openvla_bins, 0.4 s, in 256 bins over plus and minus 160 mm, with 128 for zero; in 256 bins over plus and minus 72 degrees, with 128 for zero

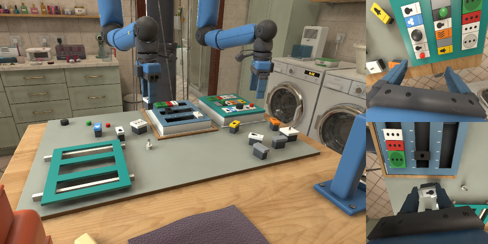R -119 -87 815, -2 91 41, 54 36 -76, 43. L 291 -122 917, -2 91 42, 3 -42 91, 94. Base. Camera 386, 2 -91 -41

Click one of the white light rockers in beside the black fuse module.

190 121 161 128 143 135 83 128 128 128 128 128 128 255 128 128 128
